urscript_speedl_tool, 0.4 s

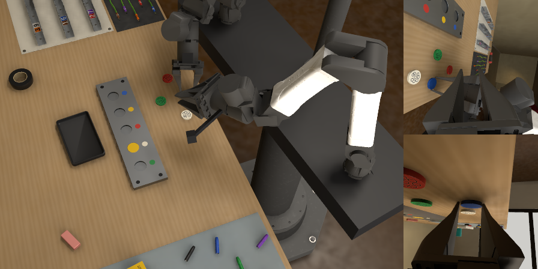R -6 1218 954, 0 70 -71, 100 0 1, 31. L -21 1096 835, -69 36 63, -31 -93 19, 22. Camera 1231, 2 83 55, 100 -3 0

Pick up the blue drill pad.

speedl(in_tool([-0.004, -0.001, 0.005, -0.01, -0.01, -0.01]), a=5) # right
rq_move(126) # right
speedl(in_tool([0.000, 0.000, 0.000, 0.00, 0.00, 0.00]), a=5) # left
rq_move(180) # left
